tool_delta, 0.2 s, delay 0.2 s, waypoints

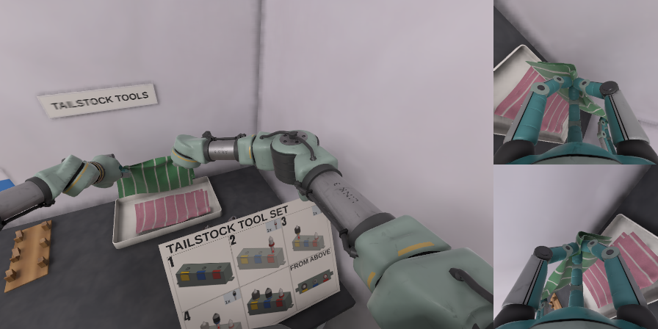R -225 453 656, -32 58 75, 22 82 -53, 4, tips 0 -3 143, 9 10 148, -10 9 148. L -420 452 574, -12 56 82, -22 -82 53, 4, tips 0 4 143, 8 -10 147, -10 -9 148. Base. Camera 666, 0 60 80, 100 0 0

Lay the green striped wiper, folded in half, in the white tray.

R504527531500500501497t500509494i499495499m501496499 L503473531500500500496t500490494i501506500m501505500 B500499500
